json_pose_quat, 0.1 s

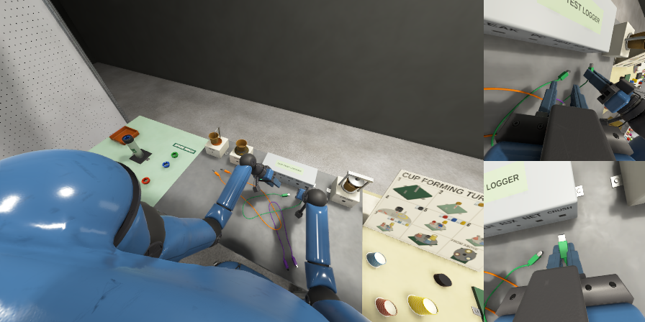R 575 -98 48, 48 7 -88, -2 -100 -9, 15. L 560 54 95, 22 -61 -76, -13 -79 60, 30. Base. Camera 99 32 815, 57 26 -78, 41 -91 0
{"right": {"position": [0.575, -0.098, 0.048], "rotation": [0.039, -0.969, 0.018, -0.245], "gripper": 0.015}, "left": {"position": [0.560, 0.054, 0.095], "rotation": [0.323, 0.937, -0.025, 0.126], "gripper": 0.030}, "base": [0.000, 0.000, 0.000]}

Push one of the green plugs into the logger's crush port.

{"right": {"position": [0.586, -0.102, 0.044], "rotation": [0.003, -0.970, 0.005, -0.242], "gripper": 0.000}, "left": {"position": [0.560, 0.056, 0.095], "rotation": [0.318, 0.939, -0.023, 0.128]}}
